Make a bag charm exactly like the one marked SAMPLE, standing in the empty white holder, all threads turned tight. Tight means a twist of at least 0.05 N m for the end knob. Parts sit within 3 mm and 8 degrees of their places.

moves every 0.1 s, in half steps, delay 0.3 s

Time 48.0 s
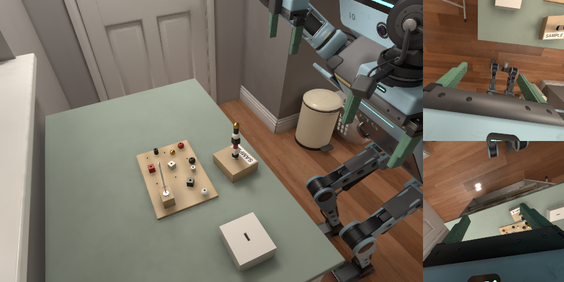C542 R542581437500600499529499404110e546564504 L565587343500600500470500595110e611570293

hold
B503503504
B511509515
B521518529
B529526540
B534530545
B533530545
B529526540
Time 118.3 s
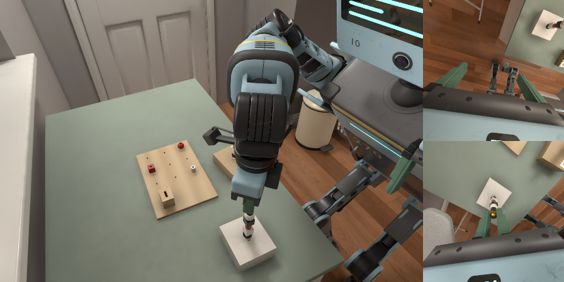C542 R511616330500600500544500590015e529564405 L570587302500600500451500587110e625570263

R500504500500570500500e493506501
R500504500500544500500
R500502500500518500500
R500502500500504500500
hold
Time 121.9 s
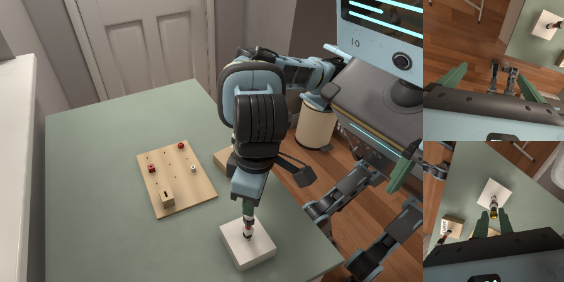C542 R511616330500600500472500404023e518582404 L570587302500600500451500587110e625570263

R500500500501408498500
R500500500501430498500
R500500500500458500500
R500500500500482500500
hold
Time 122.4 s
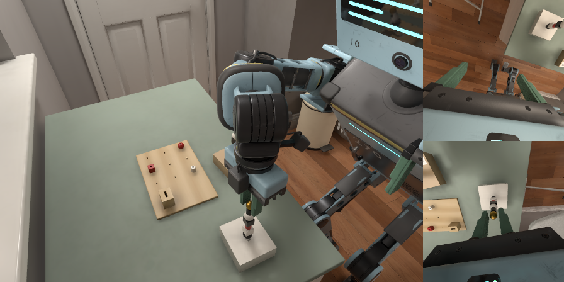C542 R511616330500600500566500425023e517585403 L570587302500600500451500587110e625570263

R500502500500500500477
hold
R500500500
hold
hold
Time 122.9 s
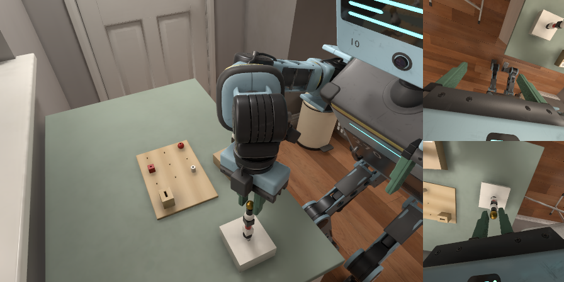C542 R511616330500600500575500434018e517585403 L570587302500600500451500587110e625570263

R500500500500528500500
R500500500500570500500
R500500500500596500500
R500500500502602501500e505484503
R500500500502606501500
R500500500501606503500
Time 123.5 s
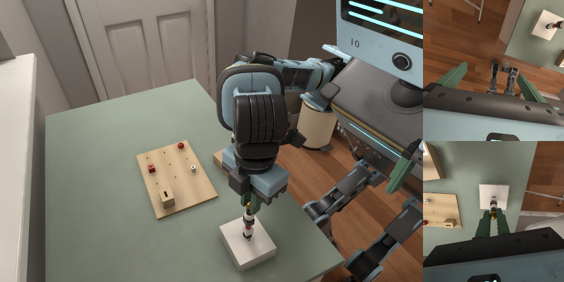C542 R511616330500600500557500418014e517585403 L570587302500600500451500587110e625570263

R499500502501604503500
R499500502500604500500
R500500500500606500500
R500500500500606500500
R500500500502604501500
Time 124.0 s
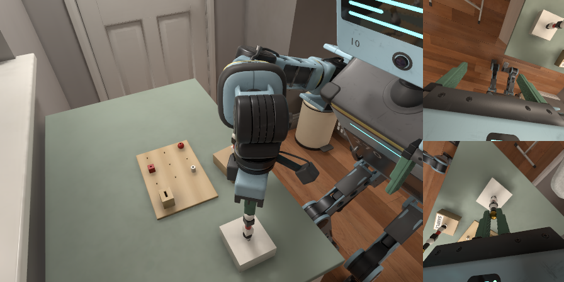C542 R511616330500600500465500406014e518582404 L570587302500600500451500587110e625570263

R500500500502606501500e508484502
R500500500500606500500
R500498500500606500500
R500498500500604500500
R500498500502604501500
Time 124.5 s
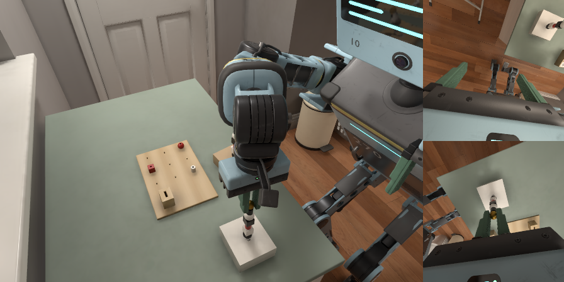C542 R511616330500600500401500487014e519578404 L570587302500600500451500587110e625570263

R500500500502606501500
R499500502501604503500e510480503
R499500502501606503500
R500498500500606500500
R500498500500604500500
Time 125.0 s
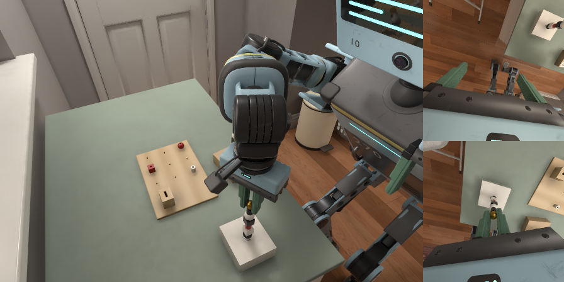C542 R511616330500600500434500575014e521575405 L570587302500600500451500587110e625570263

R500500500502604501500
R502500501502606501500
R502500501500604500500
R500498500500606500500e516478500
R500498500500606500500
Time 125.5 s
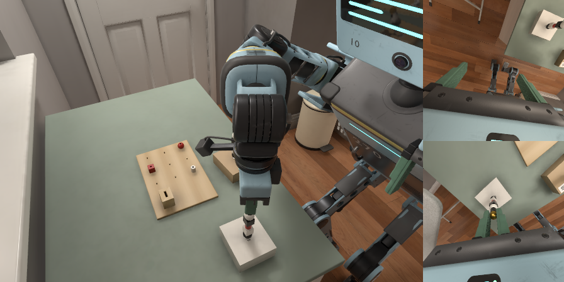C542 R511616330500600500525500597014e523571405 L570587302500600500451500587110e625570263

R500498500502592501500
R500500500500570500500
R500500500500544500500
hold
hold
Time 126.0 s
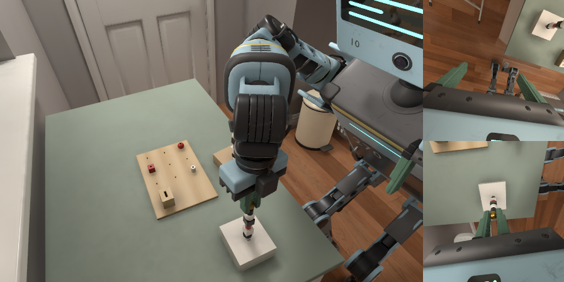C542 R511616330500600500592500540014e527566405 L570587302500600500451500587110e625570263

R499498502500500500510
R499498502500500500508
R500500500
hold
hold
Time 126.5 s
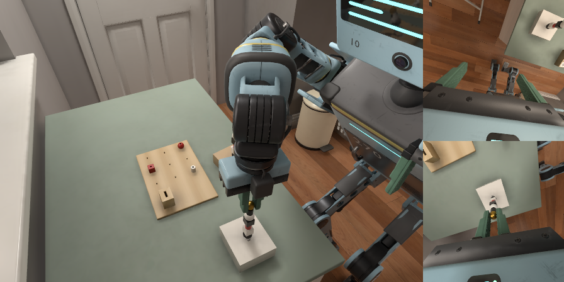C542 R511616330500600500596500528019e527566405 L570587302500600500451500587110e625570263

R500500500500474500500
R500500500500432500500
R500500500500404500500e478528502
R500502500500394500500
R499502502500394500500
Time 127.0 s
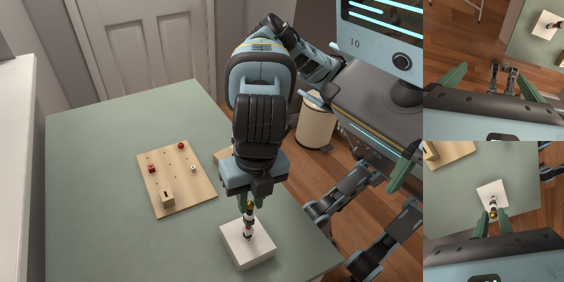C542 R511616330500600500594500535022e527566405 L570587302500600500451500587110e625570263

R500500500500396500500
R501500498501396498500
R500500500501396498500
R500500500500394500500
R500500500500394500500
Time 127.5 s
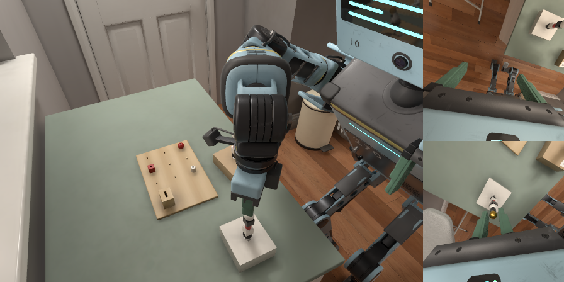C542 R511616330500600500527500596022e522572405 L570587302500600500451500587110e625570263

R502500501500394500500
R500500500498394499500e496504500
R500500500498396499500
R500500500500396500500
R500502500500394500500
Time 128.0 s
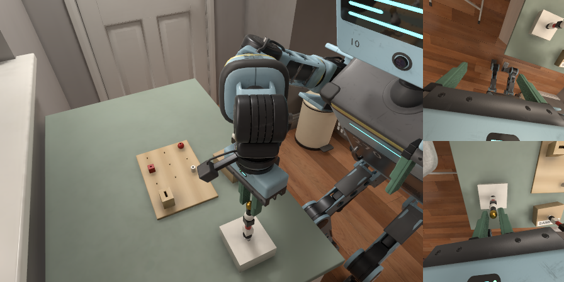C542 R511616330500600500428500569022e520577405 L570587302500600500451500587110e625570263

R500500500501394498500e498508499
R500500500501396498500
R500500500500396500500
R500500500500394500500
R500500500498396499500
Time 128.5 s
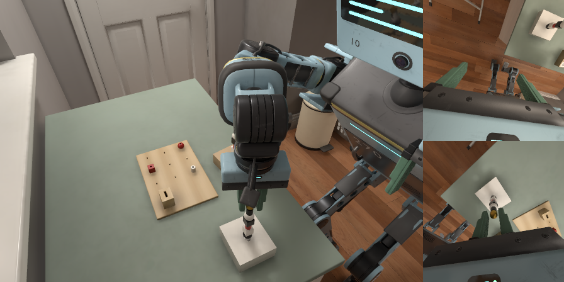C542 R511616330500600500401500488022e519579404 L570587302500600500451500587110e625570263

R500500500498394499500
R500500500500394500500
R500500500500394500500
R500502500501396498500
R500500500500396500500e499504497
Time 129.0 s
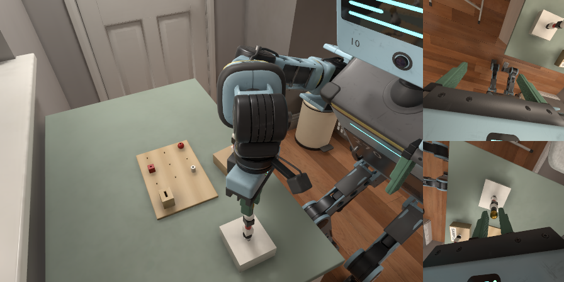C542 R511616330500600500463499407022e518583404 L570587302500600500451500587110e625570263

R500500500500396500500
R500500500500408500500
R500500500500430500500
R500500500500456500500
R500500500500482500500
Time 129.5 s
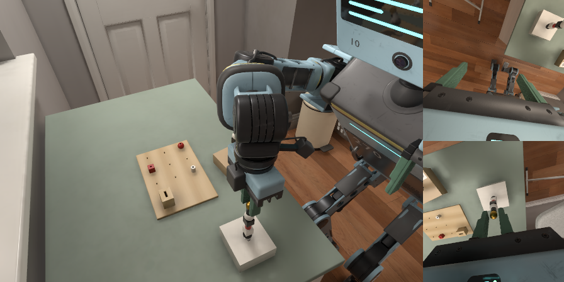C542 R511616330500600500548500412022e517584403 L570587302500600500451500587110e625570263

hold
R501500498500500500477
hold
hold
hold
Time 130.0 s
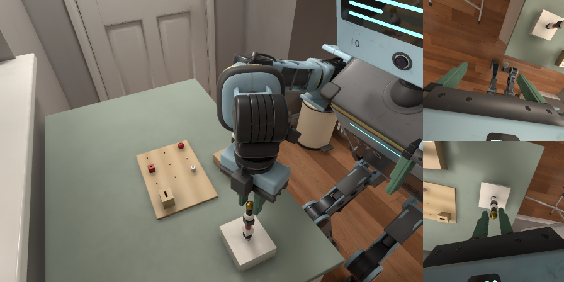C542 R511616330500600500575500434022e517585403 L570587302500600500451500587110e625570263

hold
R500500500500528500500
R500500500500570500500
R499500502500596500500
R499500502500604500500e502488505
R500500500502604501500
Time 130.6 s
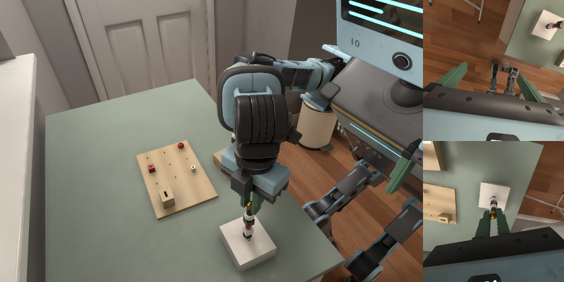C542 R511616330500600500564500424014e517585403 L570587302500600500451500587110e625570263

R500500500502606501500
R500500500502606501500
R499500502500606500500
R501500503500606500500
R502500501502604501500e506484501
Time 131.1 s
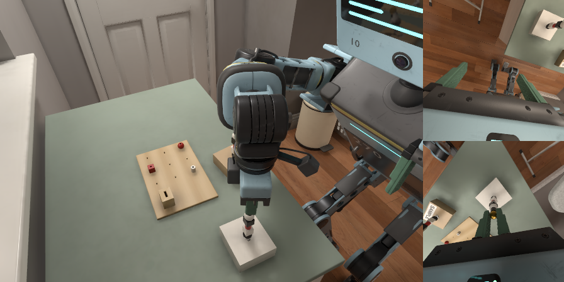C542 R511616330500600500474500403014e518582403 L570587302500600500451500587110e625570263

R500500500502604501500
R500500500500606500500
R499500502500606500500
R500498500500604500500
R500498500502604501500
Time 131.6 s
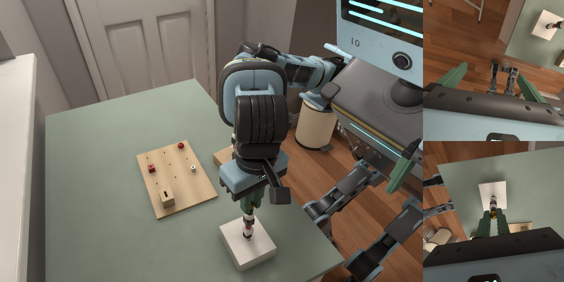C542 R511616330500600500409500458014e519580404 L570587302500600500451500587110e625569263

R500500500502606501500e510482503
R500500500500606500500
R500498500499606502500
R500498500501604503500
R499498502502604501500
